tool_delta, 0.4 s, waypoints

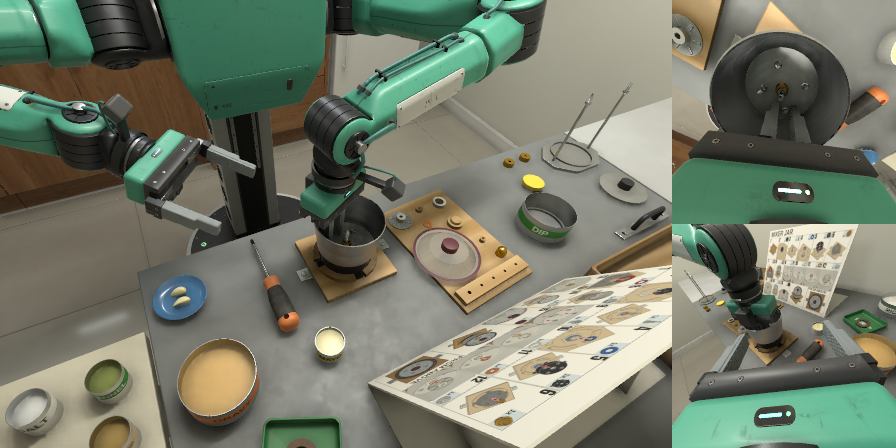R -127 368 383, 94 26 -23, -23 0 -97, 110. L 19 486 423, 0 100 1, -58 1 -82, 17. Base. Camera 550, 4 74 67, 100 -6 0

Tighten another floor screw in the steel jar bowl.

R500499500500500501500 L501500495500500500498
